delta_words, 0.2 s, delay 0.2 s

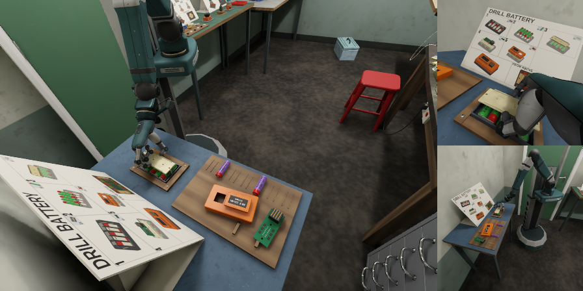R -239 484 402, 33 88 -35, -50 -15 -85, 25, tips 17 20 107, 16 75 108, 6 45 63. Base. Camera 522, -6 72 69, 100 8 0

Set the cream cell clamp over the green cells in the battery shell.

R down 10 tipaway 0 close 15t500504499i501496499m500500500 B500500500
